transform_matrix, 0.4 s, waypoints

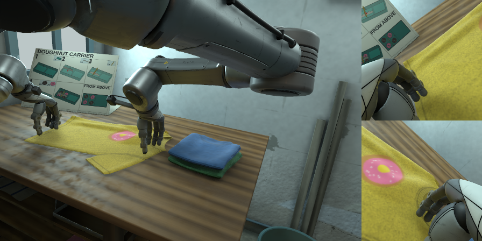R 582 -62 28, 2 0 -100, 98 20 2, 48, tips 13 19 134, 25 83 135, 6 83 135, -11 84 132. L 507 299 27, 2 1 -100, -98 -21 -2, 48, tips 13 -19 134, 25 -83 136, 6 -83 135, -11 -83 131. Camera -35 -429 344, 88 37 -30, 41 -91 8
right matrix: -0.204 0.979 0.016 0.582 0.979 0.204 0.005 -0.062 0.002 0.017 -1.000 0.028; gripper: 0.048; thumb: 0.013 0.019 0.134; index: 0.025 0.083 0.135; middle: 0.006 0.083 0.135; ring: -0.011 0.084 0.132
left matrix: 0.207 -0.978 0.019 0.507 -0.978 -0.207 0.009 0.299 -0.005 -0.020 -1.000 0.027; gripper: 0.048; thumb: 0.013 -0.019 0.134; index: 0.025 -0.083 0.136; middle: 0.006 -0.083 0.135; ring: -0.011 -0.083 0.131

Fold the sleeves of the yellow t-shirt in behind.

right matrix: -0.203 0.979 0.014 0.583 0.979 0.203 0.004 -0.062 0.001 0.015 -1.000 0.018; thumb: 0.014 0.019 0.134
left matrix: 0.207 -0.978 0.019 0.507 -0.978 -0.207 0.009 0.300 -0.005 -0.020 -1.000 0.017; index: 0.025 -0.082 0.135; middle: 0.006 -0.082 0.135; ring: -0.011 -0.084 0.131
